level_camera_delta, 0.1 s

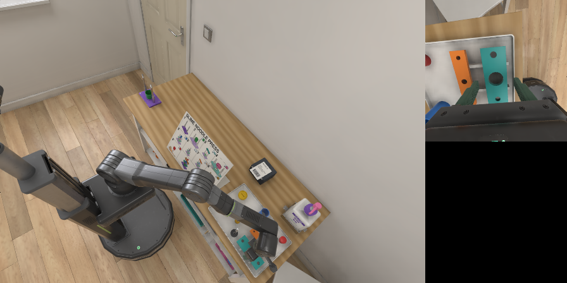R 317 1098 108, 1 100 0, -82 1 -58, 77. Base. Camera 1928, 9 83 55, 99 -11 0

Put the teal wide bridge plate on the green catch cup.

R500512501 B500500500
